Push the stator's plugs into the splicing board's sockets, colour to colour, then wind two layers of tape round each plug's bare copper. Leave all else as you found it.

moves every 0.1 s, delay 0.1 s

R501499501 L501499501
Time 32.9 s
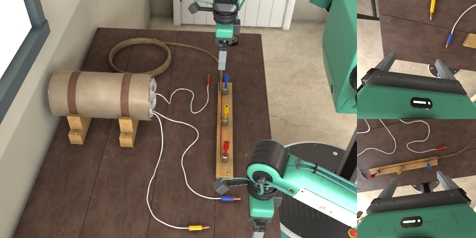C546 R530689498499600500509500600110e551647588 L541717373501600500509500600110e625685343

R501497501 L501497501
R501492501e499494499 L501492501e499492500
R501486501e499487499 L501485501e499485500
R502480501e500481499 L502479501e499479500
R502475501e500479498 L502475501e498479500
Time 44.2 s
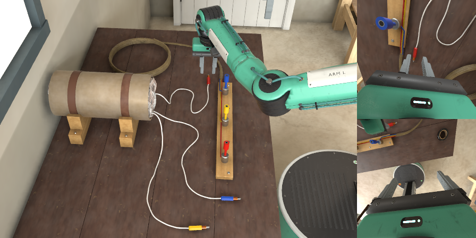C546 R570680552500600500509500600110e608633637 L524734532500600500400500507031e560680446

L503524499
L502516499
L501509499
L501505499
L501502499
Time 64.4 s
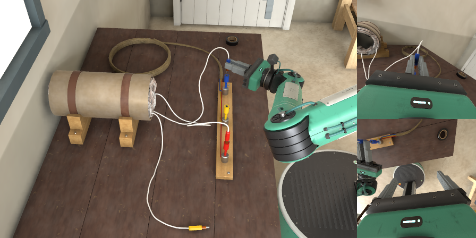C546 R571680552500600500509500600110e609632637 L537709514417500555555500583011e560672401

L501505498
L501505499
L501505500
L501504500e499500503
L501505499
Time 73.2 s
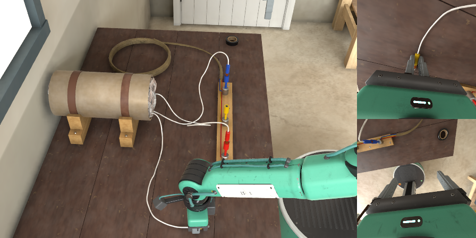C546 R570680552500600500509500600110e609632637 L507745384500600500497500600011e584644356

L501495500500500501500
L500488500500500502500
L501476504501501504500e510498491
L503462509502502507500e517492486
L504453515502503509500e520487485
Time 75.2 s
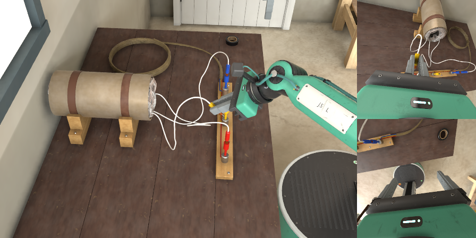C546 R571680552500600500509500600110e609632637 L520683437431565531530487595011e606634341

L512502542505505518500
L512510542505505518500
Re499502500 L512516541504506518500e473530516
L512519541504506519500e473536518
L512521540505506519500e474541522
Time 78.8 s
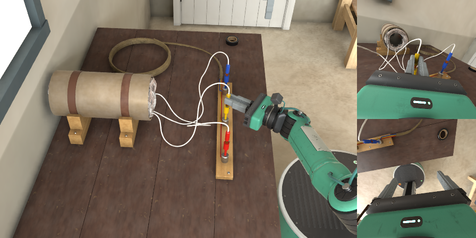C546 R571680552500600500509500600110e609633637 L534712476417499555555500583011e588678360

L500506500
L501509500
L501510500
L500511500
L500511499e498500502
L500512499
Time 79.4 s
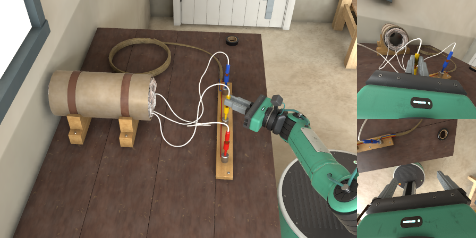C546 R571680552500600500509500600110e608633637 L534714476417498555555500583011e588679361

hold
L500510499
L500507499
L500503499
L501500499
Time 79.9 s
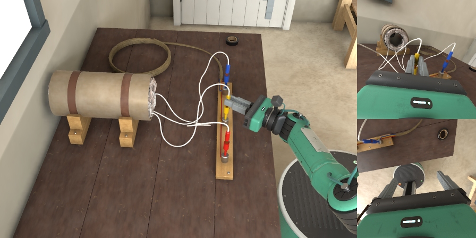C546 R571680552500600500509500600110e608633637 L534714476417498555555500583011e588679361

L501498499
L501497499
hold
hold
L501497499500500501500
hold
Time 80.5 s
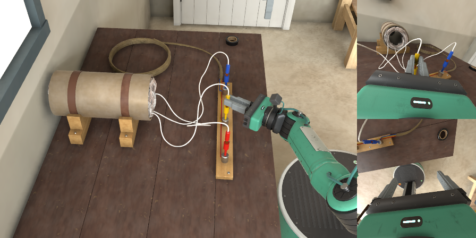C546 R570680552500600500509500600110e609633637 L534714477417501555555500583011e588678360

hold
R501499500500500500468 L501497499500500501523
hold
hold
R501500499
R500502501500501500500 L504499498
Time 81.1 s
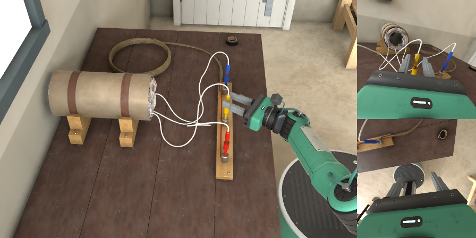C546 R571680552500600500509500600078e609633637 L534713476417500556556500583034e588678360

R499504504500503500500 L510498494
R497508508500507500500 L520497489498500501500e509495490
R495514513500512500500 L529494484494500504500e514492485
R493518518500515500500 L529492485490500507500e514492485
R492520520500517500500 L522491491487500509500
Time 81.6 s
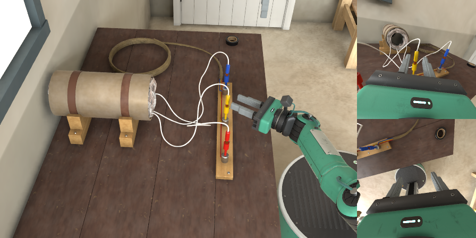C546 R568685556500600500522500597078e612636639 L543711470417500556555507583034e594675353

R491522520500518500500 L516491497485500510500
R491522520501517501500 L513491498484500510500
R491521519501517501500 L513491497484500510500
R492520519500517500500 L514492497485500511500e501494497
R492521519500517500500 L514496497485500511500e500496499
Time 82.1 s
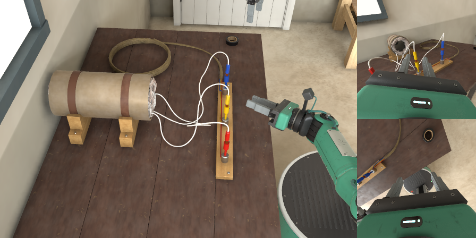C546 R563697567500600500553500585078e618642643 L552707468417500556551541576034e596672351

R491521519500517501500 L514499498484500511500e500497498
R491521520501518500500 L514501498484500510500e500498499
R491521520501518500500 L514500497485500510500
R491521519500517500500 L514501497485500510500
R492520519500517501500 L514502497484500511500
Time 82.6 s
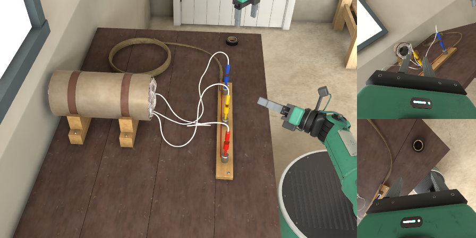C546 R557710579501600500578500562078e622646645 L559707466417500556540571559034e597671350

R492521520500517501500 L514502497484500511500
R491521519500517500500 L514502497484500510500
R491520518501517500500 L514505497484500510500e500500499
R492519518501516501500 L513508497485501510500e505505499
R494516515500513500500 L514510497485501510500e509509498
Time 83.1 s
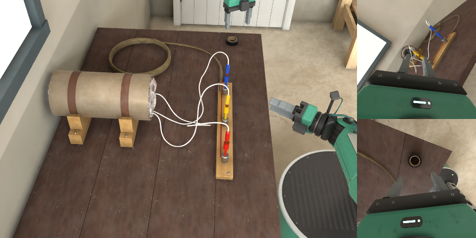C546 R552721589500600500594500533078e625650646 L566709465418500557523592533034e599672349

R496510510500509500500 L514511497484500511500e506509499
R498505505500505501500 L513511497484500511500
L513511497486500509500
L511509498489500507500e507508499
L508506498492500506500e509508498
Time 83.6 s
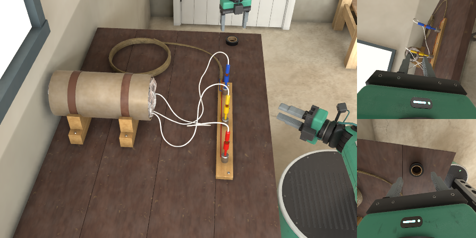C546 R550726593500600500598500522078e625651646 L572714463418500557506600508034e601676349

L505503498495500503500e506504498
L502500499498500501500e503502500
hold
hold
R501509500
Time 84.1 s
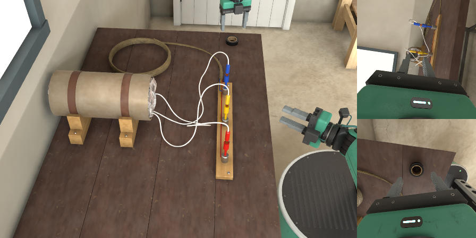C546 R550726593500600500598500522078e625651646 L575716463418500557500600499034e604678348

R502519500e494503497
R502525500
R501527499501500500500
R501523499
R501515500500500500500
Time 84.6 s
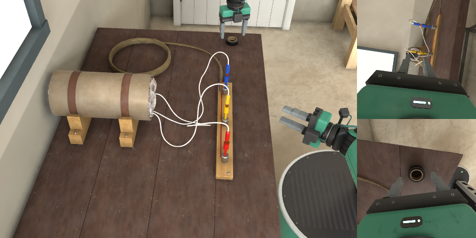C546 R550736593500600500598500522078e623653645 L574716463418500557500600500034e604678348

R501509500
R501505500
L501500500
hold
hold
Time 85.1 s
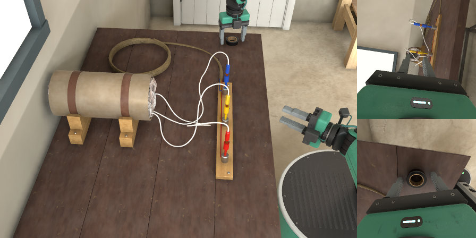C546 R550742593500600500598500522078e622655644 L575716463418500557500600500034e604678348

hold
hold
R501499500500500500460
R501499500500500500460
R501499499500500500460
R501499499500500500490
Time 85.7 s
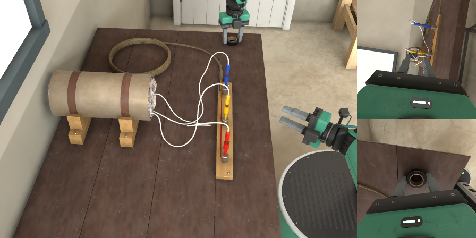C546 R550742593500600500598500522051e622655644 L574716463418500557500600500034e604678348

R501495500500500500490
R501488500500500500490
R501480492500499500500
R502472480500498500500
R504474465500497500500
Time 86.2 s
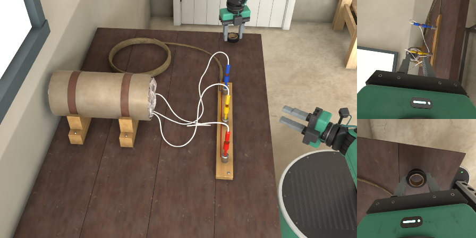C546 R551736591500600500597500523051e622654645 L575716463418500557500600500034e604678348

R505483453500496500500e476496488
R506491447500495500500e469498483
R506493445500495500500
R506493445500495500500
R506492445500495500500
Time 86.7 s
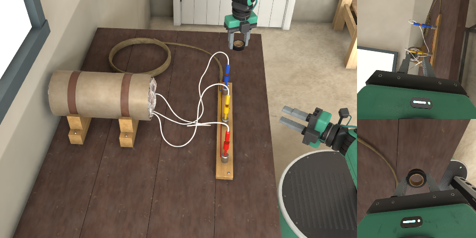C546 R553728564500600501595500531051e609653638 L574716463418500557500600500034e604679348

R507493446500494500500
R506492446499494500500
R506492446499495500500e466500466
R506493446500495500500e466498463
R506493446500495500500
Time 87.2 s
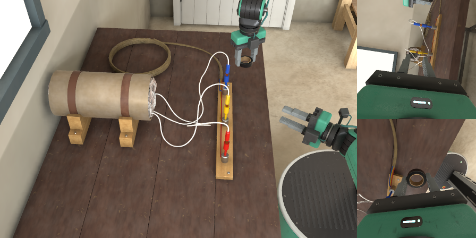C546 R556724531500600501591500542051e586654617 L574716463418500557500600500034e604678348

R507493446500495500500
R507493446499495500500
R506492446499495500500
R506492446500495500500
R506492446500495501500
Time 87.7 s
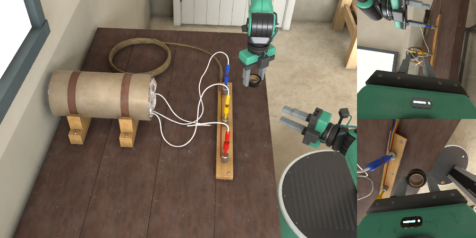C546 R558721503501600501587499549051e573655597 L574716463418500557500600500034e604678348

R506493448499495501500
R506493451499495500500
R505494460499496500500
R503496473500497501500
R502497486
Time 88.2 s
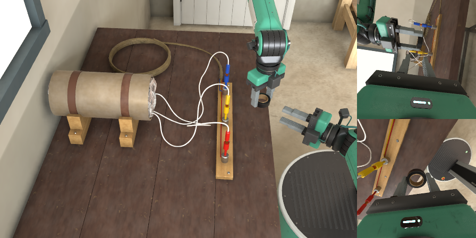C546 R561718476500600501582500557051e565655569 L574716463418500557500600500034e604678348

R502498496499499500500
hold
hold
hold
hold
hold
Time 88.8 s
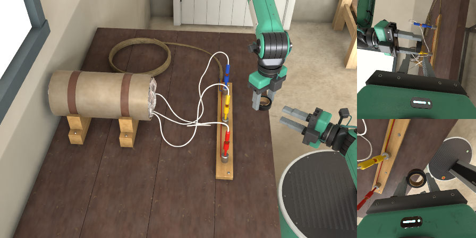C546 R561717475500600500582500558051e564655568 L574716463418500557500600500034e604678348

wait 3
R501499502
hold
R501499502
hold
hold
L494503509
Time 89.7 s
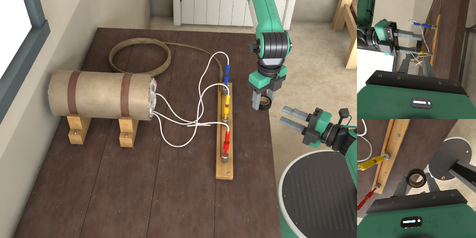C546 R561717475500600500582500558051e564655568 L574716463418500557500600500034e604678348

L487506517
L482505519
L480502517
L485500512e486501511
L493499508500500500500
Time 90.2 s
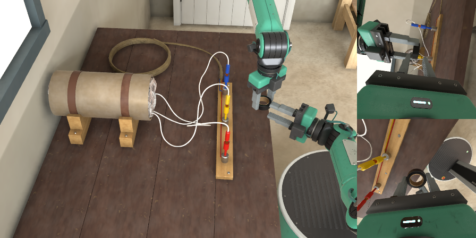C546 R561717475500600500582500558051e564655568 L565719471418500557500600500034e596682355

L498499504
L500499501
hold
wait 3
L501499502
hold
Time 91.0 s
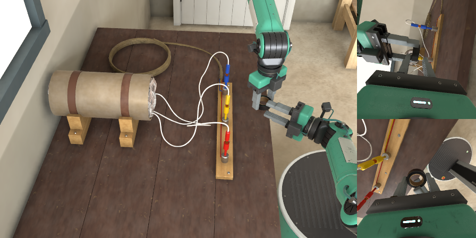C546 R561717475500600500582500558051e564655568 L564719472418500557500600500034e595683356

hold
hold
L502499501500500500466
hold
hold
hold
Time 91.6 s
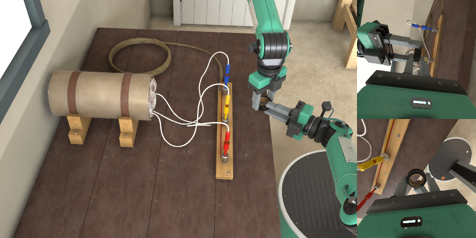C546 R561718475500600500582500558051e565655568 L565718472418500557500600500016e595683356

hold
hold
R501497501500500500519
hold
hold
R501500501
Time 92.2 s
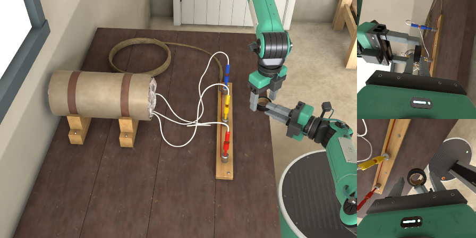C546 R561717475500600501582500558070e564654568 L565719472418500557500600500016e595683356

R501496501
R501489501
R502482508
R503476521
R503478535
R504486546e510489545
